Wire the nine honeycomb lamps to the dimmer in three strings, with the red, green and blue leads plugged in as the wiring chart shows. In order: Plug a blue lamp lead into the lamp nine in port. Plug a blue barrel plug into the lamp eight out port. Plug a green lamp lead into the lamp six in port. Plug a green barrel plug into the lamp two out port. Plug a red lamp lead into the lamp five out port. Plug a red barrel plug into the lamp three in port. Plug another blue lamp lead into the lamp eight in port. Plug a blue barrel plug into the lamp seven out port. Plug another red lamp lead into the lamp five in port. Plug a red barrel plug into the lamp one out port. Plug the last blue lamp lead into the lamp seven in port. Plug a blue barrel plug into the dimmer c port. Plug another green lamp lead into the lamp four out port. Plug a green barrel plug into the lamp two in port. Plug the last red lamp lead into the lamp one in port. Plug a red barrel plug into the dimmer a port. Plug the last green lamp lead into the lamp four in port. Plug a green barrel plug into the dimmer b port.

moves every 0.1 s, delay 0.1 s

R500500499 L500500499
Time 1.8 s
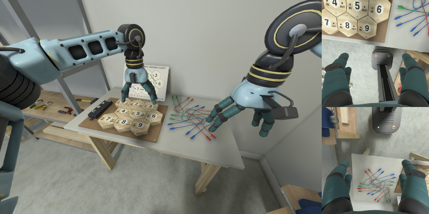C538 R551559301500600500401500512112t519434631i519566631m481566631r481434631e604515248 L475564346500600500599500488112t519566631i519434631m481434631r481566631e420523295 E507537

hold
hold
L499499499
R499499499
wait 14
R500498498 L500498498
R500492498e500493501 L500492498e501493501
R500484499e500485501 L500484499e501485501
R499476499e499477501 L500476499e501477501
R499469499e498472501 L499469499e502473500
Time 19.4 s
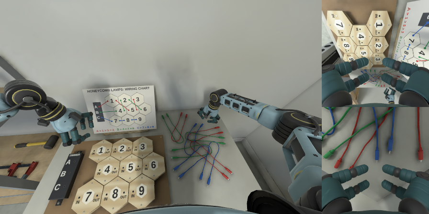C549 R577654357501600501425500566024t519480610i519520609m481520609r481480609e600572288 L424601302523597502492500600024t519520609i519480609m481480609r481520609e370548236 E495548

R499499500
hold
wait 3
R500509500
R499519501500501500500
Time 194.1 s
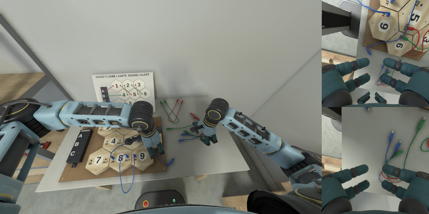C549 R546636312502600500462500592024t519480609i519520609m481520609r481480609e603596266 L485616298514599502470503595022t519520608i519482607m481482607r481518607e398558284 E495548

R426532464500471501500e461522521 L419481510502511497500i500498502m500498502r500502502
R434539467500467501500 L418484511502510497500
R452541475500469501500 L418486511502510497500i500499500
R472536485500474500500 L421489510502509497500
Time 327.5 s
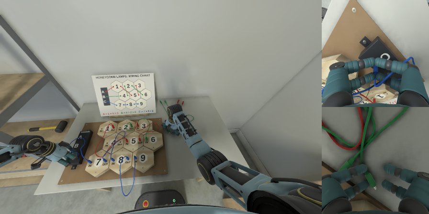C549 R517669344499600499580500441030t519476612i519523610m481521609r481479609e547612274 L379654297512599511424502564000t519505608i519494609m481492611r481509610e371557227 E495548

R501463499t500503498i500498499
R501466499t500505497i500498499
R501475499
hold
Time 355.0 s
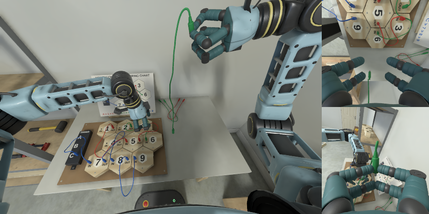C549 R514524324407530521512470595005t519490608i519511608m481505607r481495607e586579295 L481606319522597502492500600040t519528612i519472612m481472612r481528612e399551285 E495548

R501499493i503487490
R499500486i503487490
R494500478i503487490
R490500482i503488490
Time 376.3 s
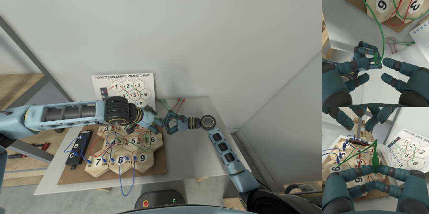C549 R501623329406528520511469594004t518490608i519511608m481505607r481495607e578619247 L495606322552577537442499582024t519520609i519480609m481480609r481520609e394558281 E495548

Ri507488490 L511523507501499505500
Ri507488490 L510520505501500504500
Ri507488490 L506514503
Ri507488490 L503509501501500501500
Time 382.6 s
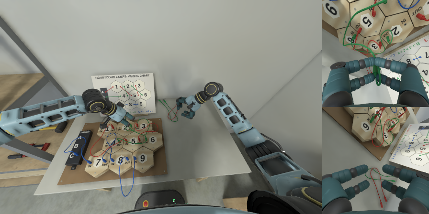C549 R529625354453588505427457553024t518480609i519520609m481520609r481480609e585593287 L448622335526592528420505560000t519504610i519494611m481492609r481509609e381558265 E495548

R530503547507461458500 L445545513492487507500e502509502
R522501534503470468500 L456552510493487507500e507512509
R513500519502482480500 L472549506495489506500e510512513
L485539502497492505500e510513512
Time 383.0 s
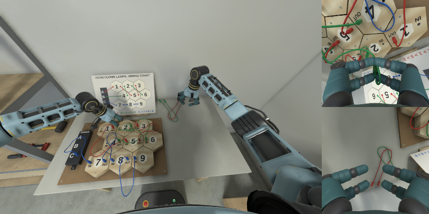C549 R540626369492600501402492515024t518480609i519520609m481520609r481480609e576581298 L432634339518596523413504549000t519504610i519494611m481492609r481509609e381560265 E495548

L495523500e508508510
L500511499499498502500e505505506
R500500498500500500500 L501503499500499501500
hold
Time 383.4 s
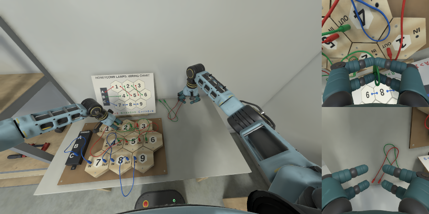C549 R541626371501600502400500508024t518480609i519520609m481520609r481480609e573579300 L428645340512597521410502543000t519504610i519494611m481492609r481509609e383563268 E495548

hold
L500499499
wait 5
R501499498
hold
hold
hold
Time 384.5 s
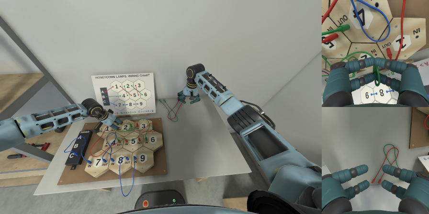C549 R541626371500600502400500508024t518480609i519520609m481520609r481480609e573579300 L428645340512597521409502542000t519504610i519494611m481492609r481509609e383563268 E495548

R501500499 L501505499499500503500
L501511499498500506500
L501514499498500506500
L500514499
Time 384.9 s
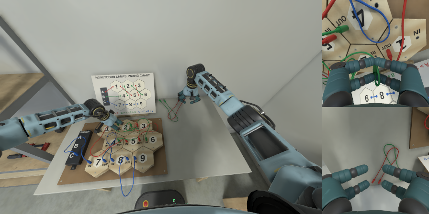C549 R541626371500600502400500508024t518480609i519520609m481520609r481480609e573579300 L428648340507598519409498543000t519504610i519494611m481492609r481509609e385564270 E495548

L501511498
L500508498
hold
hold
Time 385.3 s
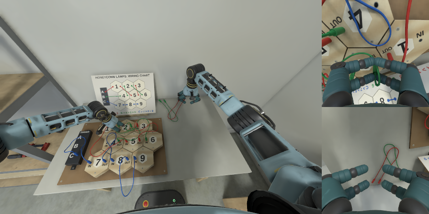C549 R541626371500600502400500508024t518480609i519520609m481520609r481480609e573579300 L427651340506598519409498542000t519504610i519494611m481492609r481509609e386565271 E495548

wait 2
L501500499
L501501499
L500503499
L500504499
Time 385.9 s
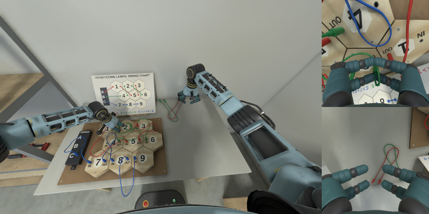C549 R541626371500600502400500508024t518480609i519520609m481520609r481480609e573579300 L428652340506598519409497542000t519504610i519494611m481492609r481509609e386565271 E495548

L500505499
L501506499
L501508499
L500511499
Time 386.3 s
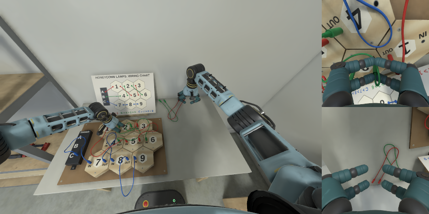C549 R541626371500600502400500508024t518480609i519520609m481520609r481480609e572579300 L428653340506598519410497542000t519504610i519494611m481492608r481509608e387566272 E495548

L500513499
L500515498
L499515498r500493497
Lt500496497i500507495m500503500r500496500
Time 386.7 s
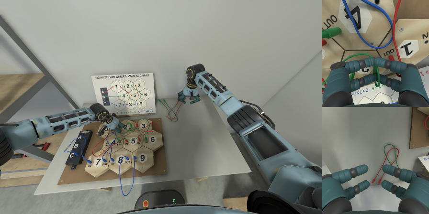C549 R541626371500600502400500508024t518480609i519520609m481520609r481480609e572579301 L427655341506598520409497542000t519504610i519494611m481492606r481509606e387568273 E495548

L499506499
L499501498
L500498498
L500495499t500495497m500504500r500495500
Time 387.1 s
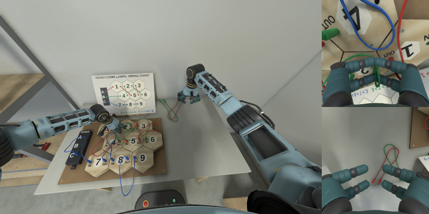C549 R541626371500600502400500508024t518480609i519520609m481520609r481480609e572579301 L427656341506598519409497542000t519505610i519494611m481492607r481509607e387567272 E495548

L500495499t500495496i500508494m500505498
Lt500494496m500506497r500494497
Li500509493m500507496r500493496
Lt500494495m500508495r500493495
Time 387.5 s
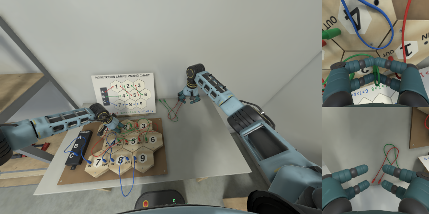C549 R541626371500600502400500508024t518480609i519520609m481520609r481480609e573579300 L428655340506598519409497542000t519505610i519494611m481491609r481509609e387567272 E495548

hold
Li500510493
Lt500497500i500507497m500505499r500495499
L501500499t500511512i500492510m500492512r500508512
Lt500530519i500472518m500475519r500525519
Lt500535517i500466517m500470518r500530518
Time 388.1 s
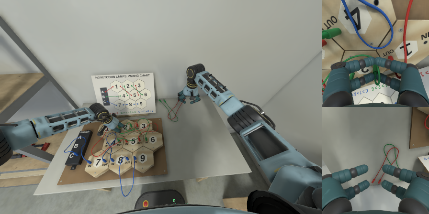C549 R541626371500600502400500508024t518480609i519520609m481520609r481480609e573579300 L428654340506598519409497542004t519510618i519491616m481488616r481512616e387567272 E495548

L500500499i500472510m500476510r500524510
L500498499t500517503i500482504m500483505r500517505
L499495500t500514501
L500491500t500510500m500495501
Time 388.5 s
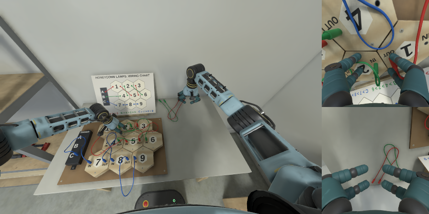C549 R541626371500600502400500508024t518480609i519520609m481520609r481480609e572579300 L428655340506598519409497542064t519540631i519460630m481461630r481539630e387567272 E495548

L500484499t500506500
L501476499t500502500
L500469498
L501465498t500498500
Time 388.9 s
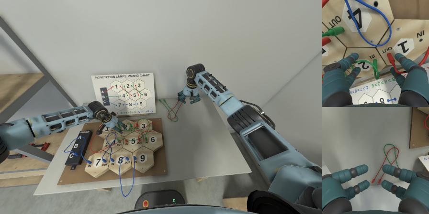C549 R541626371500600502400500508024t518480609i519520609m481520609r481480609e573579300 L428650340506598519409497542078t519550631i519456631m481456631r481544631e386565271 E495548

L500465499t499497500e495486496
L500466499t499496500e497484499
L500470499t500496500e497487498
L501473499
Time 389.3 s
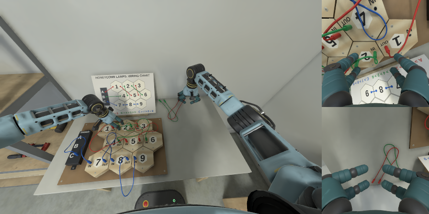C549 R541626371500600502400500508024t518480609i519520609m481520609r481480609e573579300 L427639340506598519409497542075t518547631i519456631m481456631r481544631e384561269 E495548

L501476499
L501479499
L501481499
L501482499
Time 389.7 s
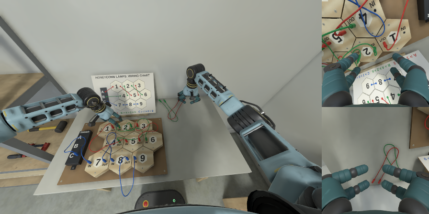C549 R541626371500600502400500508024t518480609i519520609m481520609r481480609e573579300 L427630340506598519409497542073t519545631i519456631m481456631r481544631e383557268 E495548

L500481499
L500480499
L506476496500507500500
L516469491499520500500
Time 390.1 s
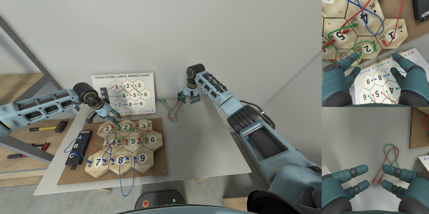C549 R541626371500600502400500508024t518480609i519520609m481520609r481480609e573579300 L428623340506598519410497543073t519544631i519456631m481456631r481544631e382555267 E495548

L528467485498529500500
L538470480498531500500
L545476476498529500500
L549482475498526500500e511490514
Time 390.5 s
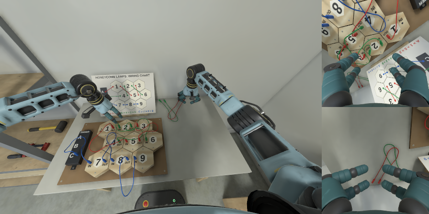C549 R541626371500600502400500508024t518480609i519520609m481520609r481480609e573579300 L437613335511598515427498568073t519544631i519456631m481456631r481544631e383552268 E495548

L551485475499524499500t500493491i500512485m500512485r500488485e514491517
L552488475499522499500t500486483i500515482m500515482r500486482e516494519
L552490476499522498500t500486483i500513484m500512484r500487484
L552492477499522498500t500500499i500499500m500499500r500501500
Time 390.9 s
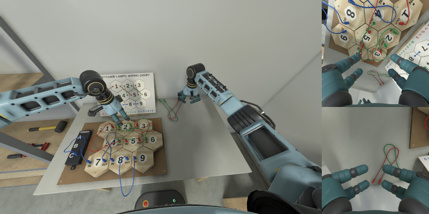C549 R541626371500600502400500508024t518480609i519520609m481520609r481480609e572578300 L454608327515598510448499586049t519533619i519468618m481468618r481532619e387549274 E495548

L553493478500524497500t500498497i500503496m500502496r500497496
L554494481500526497500t500498498i500503498m500502498r500498498
L549495485501525497500t500494495i500508495m500507495r500492495
L540497490501522497500t500501499i500500499m500500499r500500499
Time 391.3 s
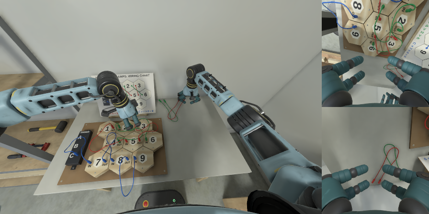C549 R541626371500600502400500508024t518480609i519520609m481520609r481480609e572579300 L472606320519598505474500597042t519529615i519471614m481471614r481529615e395550282 E495548

L526498495501515497500t500498499i500503498m500504498r500496498
L514499497t500500499i500500499m500500499r500500499
L505499498500503499500t500497498i500504498m500504498r500496498
Lt500501500i500498500m500498500r500502500
